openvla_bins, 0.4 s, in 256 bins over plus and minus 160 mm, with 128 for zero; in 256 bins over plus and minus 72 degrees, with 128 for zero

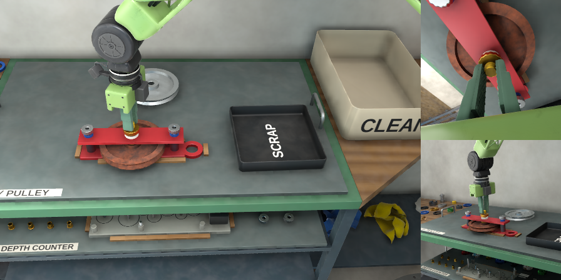R -185 -31 1014, -4 73 69, 23 -66 71, 16. Camera 775, 4 -73 -68

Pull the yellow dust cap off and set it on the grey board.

131 118 117 128 129 129 0
